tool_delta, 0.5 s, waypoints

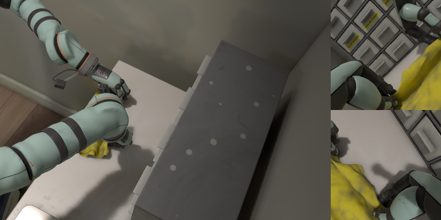R -24 848 382, -49 86 18, 86 50 -7, 6, tips 13 28 105, 18 45 106, 3 48 105. L 2 849 503, 43 88 -19, -83 47 29, 0, tips 12 -30 105, 19 -39 105, 4 -41 105. Camera 874, 13 86 49, 99 -14 0

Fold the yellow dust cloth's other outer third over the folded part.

R500502499498500499494t500510500i500493498m500491500 L500500500500500500501t502485494i497509495m500506497
